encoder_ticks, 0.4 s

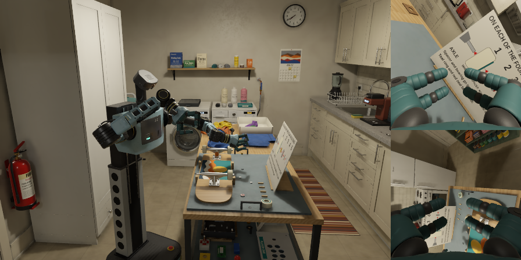R joints 111 59 -74 115 -109 86 33, 541 -228 391, 79 0 -61, -57 -36 -74, 30, tips 19 -23 109, 19 23 109, -19 23 109, -19 -23 109. L joints 60 52 -70 111 -1 -90 -132, 612 323 173, 78 54 -30, 56 -39 73, 24, tips 19 20 109, 19 -20 109, -19 -20 109, -19 20 109. Torso joints 693. Base. Camera 1139 -1334 738, -46 85 -26, 88 48 -1
3310,2724,1207,3360,807,3030,2423,30,19,-23,109,19,23,109,-19,23,109,-19,-23,109,2731,2641,1257,3306,2041,1022,542,24,19,20,109,19,-20,109,-19,-20,109,-19,20,109,693,0,0,2048

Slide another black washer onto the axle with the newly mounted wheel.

3310,2724,1207,3360,808,3029,2423,30,19,-23,108,19,23,109,-19,23,110,-19,-23,109,2725,2466,1418,3090,2313,873,656,24,19,20,109,19,-20,109,-19,-20,109,-19,21,109,693,0,0,2048
